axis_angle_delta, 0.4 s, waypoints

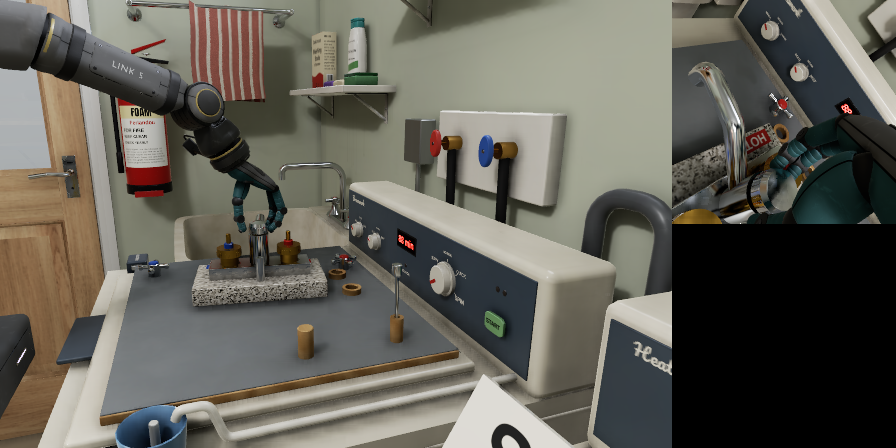R 534 165 132, -9 -2 -100, 98 19 -9, 35, tips 13 16 104, 20 63 105, 5 63 105. Base. Camera 414 -615 335, 31 92 -25, 95 -32 0

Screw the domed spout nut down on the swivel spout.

position: 0.3 0.0 0.2; rotation: 0.01 -0.01 1.00 57.3; gripper: 3.5; thumb: 0.0 0.0 0.0; index: 0.0 -0.1 0.0
